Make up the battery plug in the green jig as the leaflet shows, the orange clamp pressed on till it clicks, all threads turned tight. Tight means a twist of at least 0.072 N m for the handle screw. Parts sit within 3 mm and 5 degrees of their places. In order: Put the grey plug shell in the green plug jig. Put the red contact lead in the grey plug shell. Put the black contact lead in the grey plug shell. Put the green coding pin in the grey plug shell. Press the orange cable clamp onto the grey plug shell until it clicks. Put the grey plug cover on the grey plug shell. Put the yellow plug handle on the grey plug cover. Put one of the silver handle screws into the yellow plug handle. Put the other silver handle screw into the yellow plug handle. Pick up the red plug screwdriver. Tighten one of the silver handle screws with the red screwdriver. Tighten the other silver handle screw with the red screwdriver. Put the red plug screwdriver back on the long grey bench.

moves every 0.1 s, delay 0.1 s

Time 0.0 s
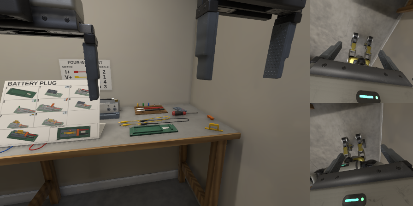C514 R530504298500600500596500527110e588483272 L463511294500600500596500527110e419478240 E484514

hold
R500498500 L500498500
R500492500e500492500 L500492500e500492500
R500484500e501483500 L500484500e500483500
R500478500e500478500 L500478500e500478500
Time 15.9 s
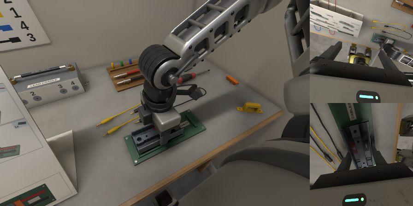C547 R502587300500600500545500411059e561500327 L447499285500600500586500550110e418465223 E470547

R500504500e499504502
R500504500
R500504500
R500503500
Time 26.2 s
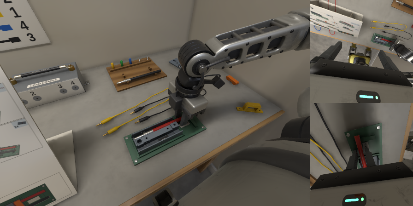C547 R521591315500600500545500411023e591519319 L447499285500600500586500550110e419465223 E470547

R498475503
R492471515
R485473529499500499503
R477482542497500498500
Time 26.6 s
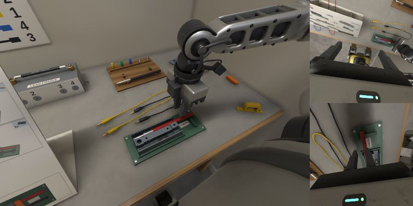C547 R518581319500600500545500411023e591517319 L447499285500600500586500550110e418465223 E470547

R472493551497500498503
R471498555497499499500
R472499555498499499500e460493516
R472499555498500499500e456495515
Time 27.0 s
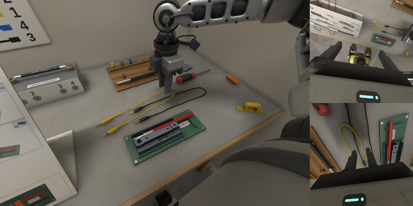C547 R507577341502600494546494411028e577512326 L447499285500600500586500550110e419465223 E470547

R471498555498500499503e452500514
R473499552498500499500
R475500548498500499500
R479505540499499499500
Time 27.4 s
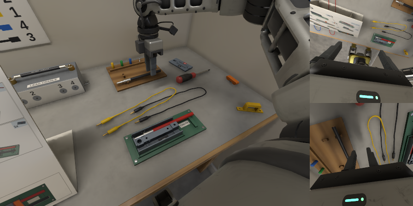C547 R494576364504599490545490412031e557512332 L447498285500600500586500550110e419465223 E470547

R484510531500499499500
R491511519500500499500
R497509508
R500505502
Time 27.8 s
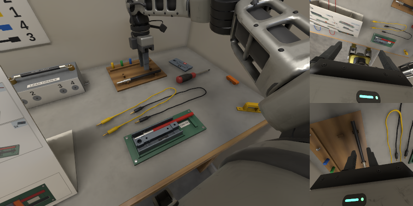C547 R488579375505599488546487412031e540517334 L447498285500600500586500550110e419465223 E470547

R501503500
hold
hold
hold
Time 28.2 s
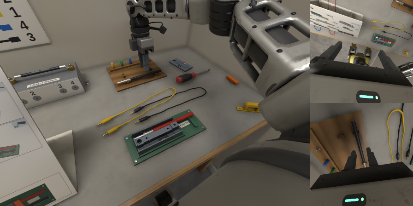C547 R489580375505599489546488412031e540518334 L447498285500600500586500550110e419465223 E470547

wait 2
R506504504
R512508507500500500497
R516512508
R515514508
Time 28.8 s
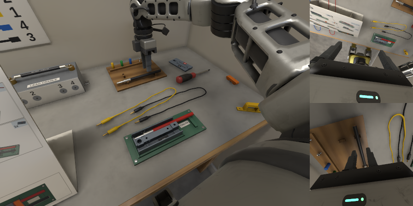C547 R492583377505599489546488412028e541519334 L447498285500600500586500550110e419465223 E470547

R510516505
R503516502
R500511500
R500506500
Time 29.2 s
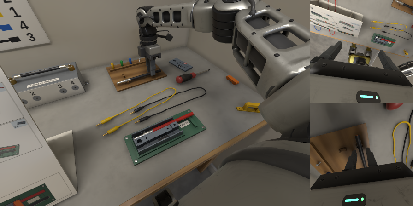C547 R495589379505599489546488412028e543522335 L447498285500600500586500550110e419465223 E470547

R500503500
hold
hold
R500499500500500500472
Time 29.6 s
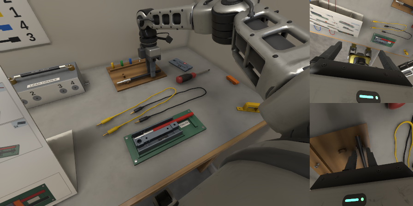C547 R495590379505599489546488412028e543523335 L447498285500600500586500550110e419465223 E470547

hold
hold
hold
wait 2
R500488500
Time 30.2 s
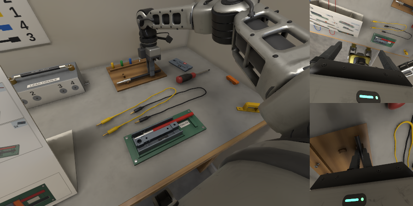C547 R495590379505599489546488412011e543523335 L447498285500600500586500550110e419465223 E470547

R500476498
R504468488
R510469474e530476495
R517480461e541479493
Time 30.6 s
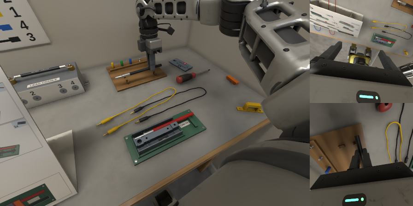C547 R497580375505599490546488412011e546518334 L447499285500600500586500550110e419465223 E470547

R521494451e546487491
R522501445
R522502443499501500500
R523502443
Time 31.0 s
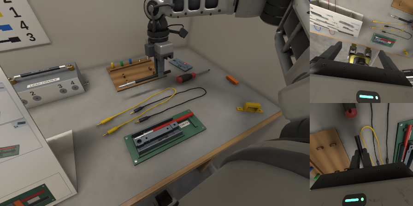C547 R505577354505599490546489412011e565512330 L447499285500600500586500550110e419465223 E470547

R523502443
R523502443e532504485
R523501444e531504484
R523501445e528507484
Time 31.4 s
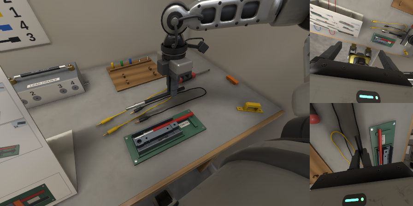C547 R515578329505599490545489412011e581513324 L447499285500600500586500550110e419465223 E470547

R522503447e525509485
R517509457499501500500e518509489
R512513470
R506512484
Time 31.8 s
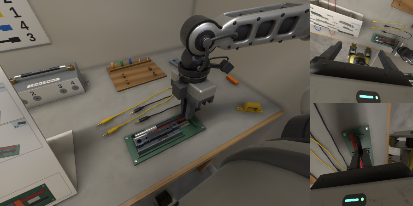C547 R524580309505599490545489411011e592516318 L447499285500600500586500550110e418466223 E470547

R502509494
hold
R500502500
hold
